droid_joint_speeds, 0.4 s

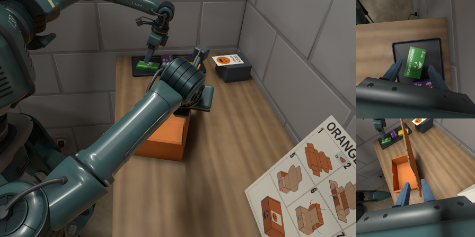R joints 81 22 -68 82 -79 72 -30, 514 44 245, 0 67 -74, 100 -4 -4, 28. L joints 71 86 -87 83 -91 94 -7, 304 578 63, -34 1 -94, 5 100 -1, 67. Torso joints 457. Base. Camera 552 -490 660, -8 75 -65, 99 14 4

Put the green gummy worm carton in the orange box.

[0.00, 0.01, 0.00, 0.02, 0.00, 0.00, 0.01, 0.74, 0.00, 0.02, 0.00, 0.03, 0.00, 0.00, 0.02, 0.39, 0.000, 0.000, 0.000, 0.000]
